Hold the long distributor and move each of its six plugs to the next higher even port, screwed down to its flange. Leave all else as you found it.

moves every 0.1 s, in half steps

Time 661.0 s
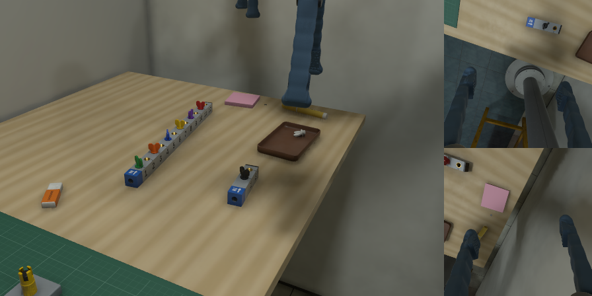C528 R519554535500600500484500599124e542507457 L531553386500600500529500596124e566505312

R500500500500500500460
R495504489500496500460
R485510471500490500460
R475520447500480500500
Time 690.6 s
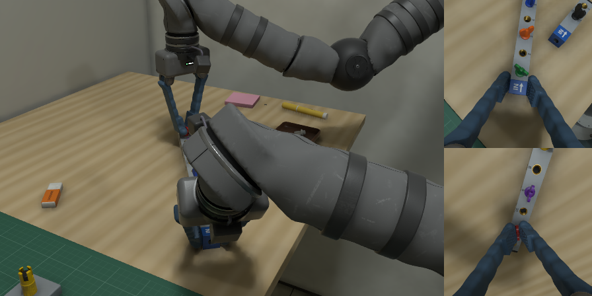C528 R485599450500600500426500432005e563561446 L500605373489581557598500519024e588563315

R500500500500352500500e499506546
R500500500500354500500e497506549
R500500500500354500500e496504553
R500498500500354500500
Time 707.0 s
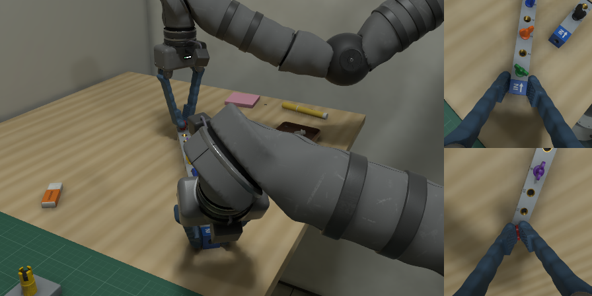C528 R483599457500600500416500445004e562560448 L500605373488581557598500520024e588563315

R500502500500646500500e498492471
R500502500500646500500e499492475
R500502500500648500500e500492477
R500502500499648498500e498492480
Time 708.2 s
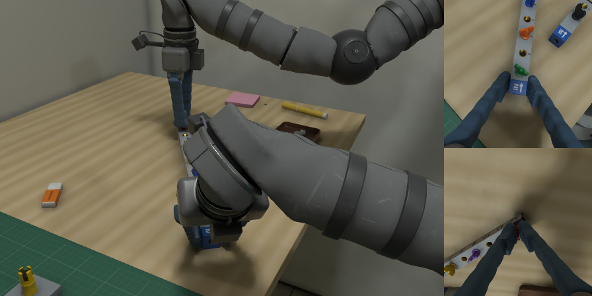C528 R483599457500600500531500595004e561556439 L500605373489581557598500519024e588563315

R499502498500646500500
R499502498500638500523
R499502498500600500500
R499502498498558501500
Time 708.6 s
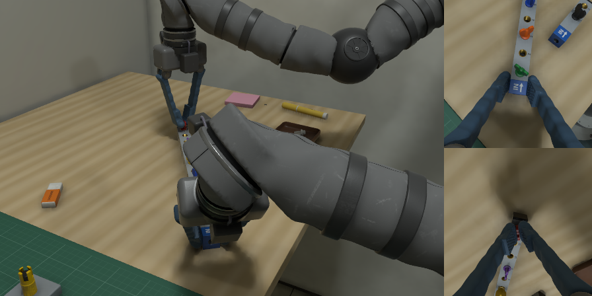C528 R483599457500600500585499553004e561555437 L500605373489581557598500520024e588563315

hold
hold
hold
R500498500500492500500
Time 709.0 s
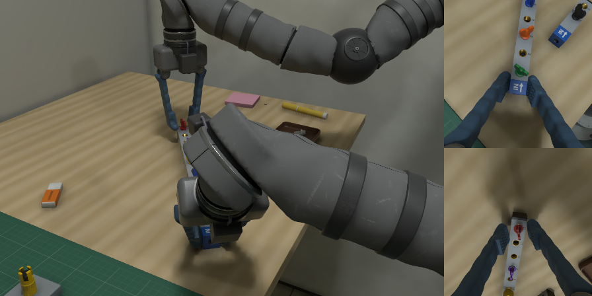C528 R483599457500600500588500548029e561555437 L500605373488581557598500520024e588563315

R500500500500452500500
R500500500500408500500e502504506
R500500500500372500500e501506510
R500500500500356500500e501508512
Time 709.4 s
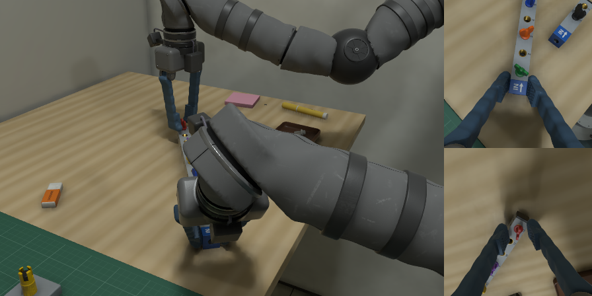C528 R483599457500600500555500584029e561556438 L500605373488581557598500520024e588563315

R500500500500352500500
R500500500500350500500
R501500502500350500500
R501500502500350500500e501506512
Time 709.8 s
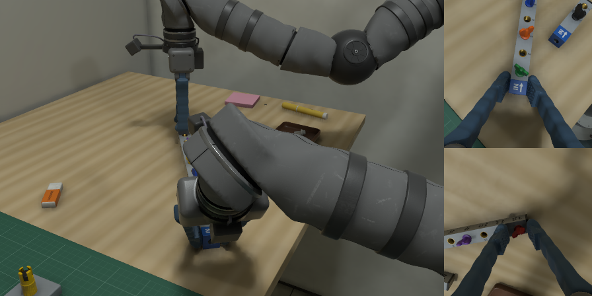C528 R483599457500600500475500597029e561556439 L500605373488581557598500520024e588563315

R500500500500350500500e502508516
R500500500500350500500e501508518
R499500498500350500500e501508518
R500500500500350500500
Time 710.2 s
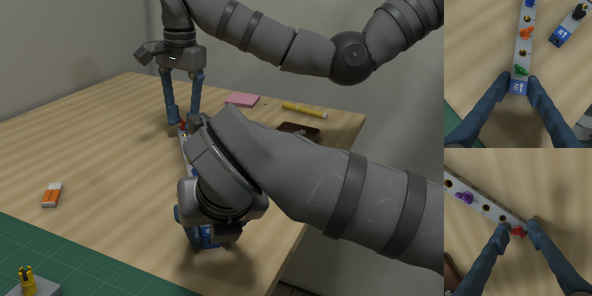C528 R483599457500600500411500546029e561558442 L500605373488581557598500520024e588563315

R500500500500350500500
R500500500500350500500
R500500500500350500500e501508527
R500500500500350500500e501510531
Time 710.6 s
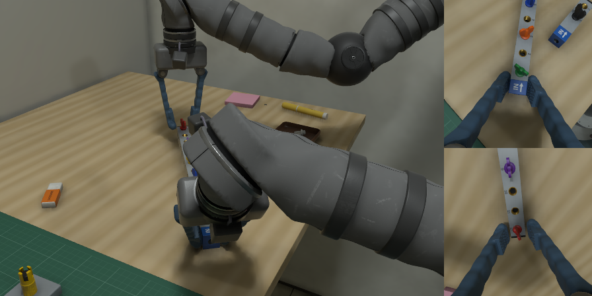C528 R483599457500600500406500465029e561559444 L500605373488581557598500520024e588563315

R501500502500350500500e500510537
R502500499498350499500e502510537
R500500500498350499500e501508539
R500500500498350501500e500508544
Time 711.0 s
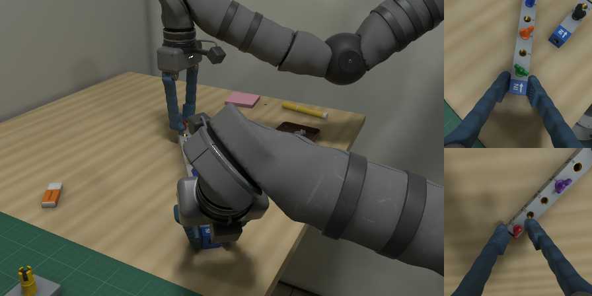C528 R483599457500600500464500407029e562560450 L500605373488581557598500520024e588563315

R500500500500350500500
R501500502500350500500
R500500500500350500500
R500500500498350499500
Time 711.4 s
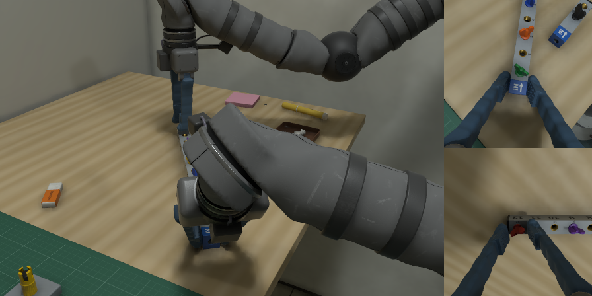C528 R483599457500600501545501411029e562561458 L500605373488581557598500520024e588563315

R500500500498350499500
R500500500498350499500
R500500500498350501500e498492559
R500500500498358501500
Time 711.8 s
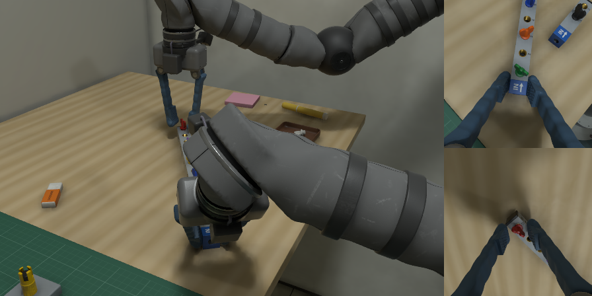C528 R483599457500600501597500474029e561560466 L500605373488581557598500520024e588563315

R502500499498398501500
R502500499498442501500
hold
R501500502500494500471
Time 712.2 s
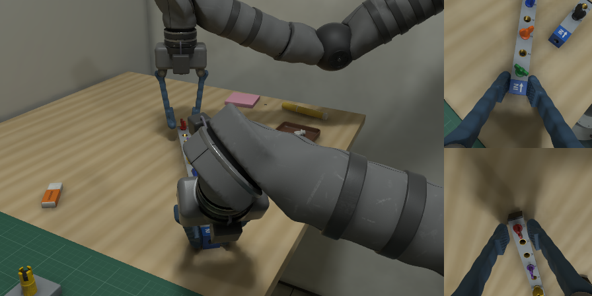C528 R483599457500600500600500509029e561559471 L500605373488581557598500520024e588563315

hold
hold
hold
hold
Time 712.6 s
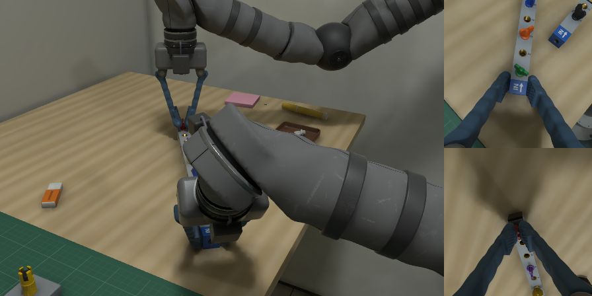C528 R483599457500600500600500509005e561559471 L500605373488581557598500520024e588563315

hold
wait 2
R500500500500546500500
R500500500500594500500
R500500500500632500500
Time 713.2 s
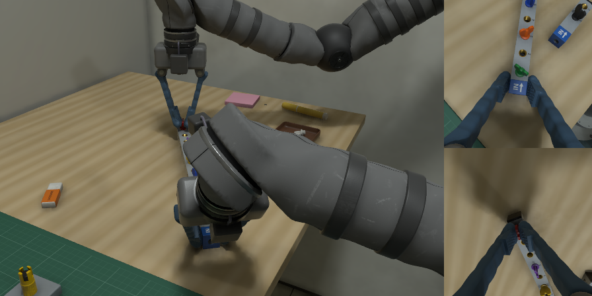C528 R483599457500600500599500490004e561560469 L500605373488581557598500520024e588563315

R499500498500646500500
R499500498500648500500
R500500500500650500500
R500500500500650500500
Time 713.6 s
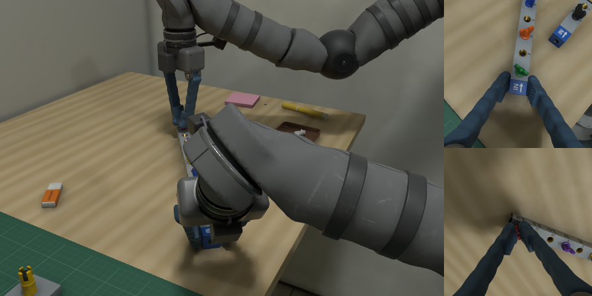C528 R483599457500600500561500420004e562561461 L500605373488581557598500520024e588563315

R500500500500650500500e500498450
R500500500500650500500
R500500500500648500500
R500500500500648500500
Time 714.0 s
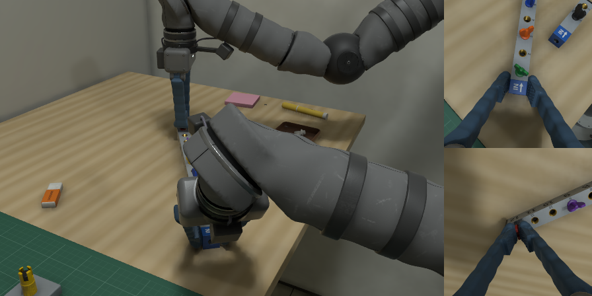C528 R483599457500600500481500402004e562561452 L500605373488581557598500520024e588563315

R501500498502650499500e499490461
R501500498502650499500
R499500498500650500500
R499500498500650500500
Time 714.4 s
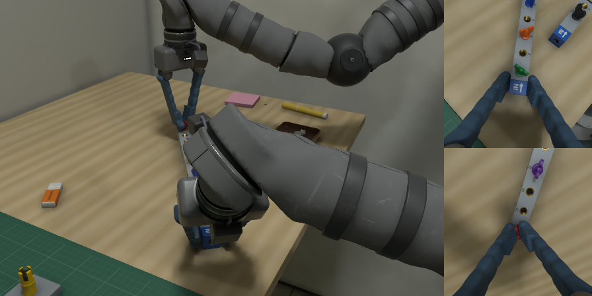C528 R483599457500600500415500448004e562559446 L500605373488581557598500520024e588563315

R499500498500650500500e497490476
R500500500500650500500e499492482
R500500500500650500500e499494484
R500500500500650500500e499492484
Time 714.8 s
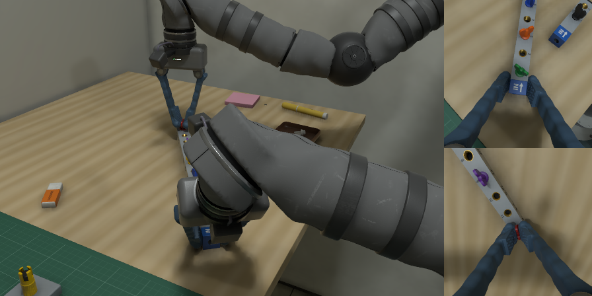C528 R483599457500600500404500529004e561558442 L500605373488581557598500520024e588563315

R499500498500650500500e498492484
R499500498500650500500e498492486
R499500498500650500500e498492486
R500500500500650500500e499494488
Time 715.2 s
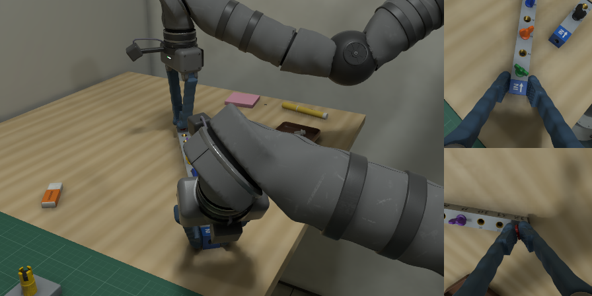C528 R483599457500600500457500590004e561557440 L500605373488581557598500520024e588563315

R502500499500650500500e499494490
R500500500500650500500e499496490
R500500500500650500500e499496490
R500500500500650500500e500496492
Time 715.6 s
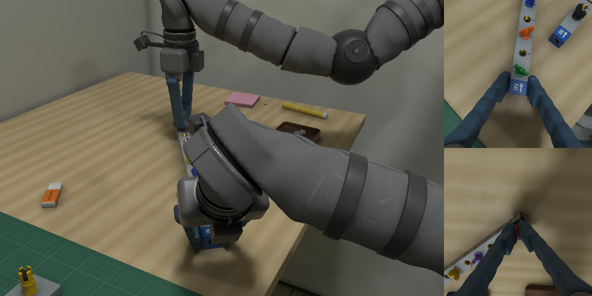C528 R483599457500600500538500592004e561556438 L500605373488581557598500520024e588563315

R500500500500642500523
R500498500500604500500
hold
hold
